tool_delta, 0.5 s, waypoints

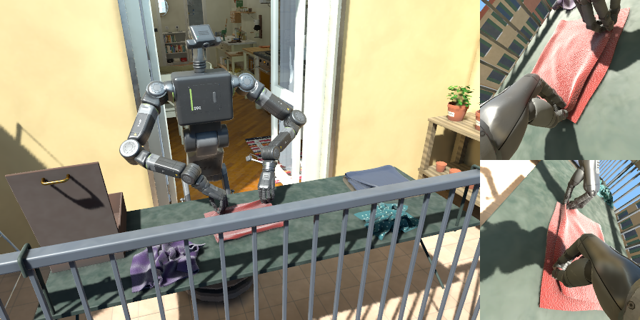R -134 847 1314, -1 100 0, 100 1 7, 2, tips 14 38 125, 17 53 126, 4 56 125, -12 46 120, -28 49 109. L 74 846 1374, 0 100 0, 27 0 96, 0, tips 14 -38 125, 18 -53 126, 4 -52 126, -12 -47 122, -27 -49 109. Base. Camera 1623, -2 42 91, 100 4 0

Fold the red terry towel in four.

R499496499500500500552t500474499i504529499m500523501r499534501l499529501 L500501499500500500545t501521499i503477499m500477500r499471500l499472500 B500500500
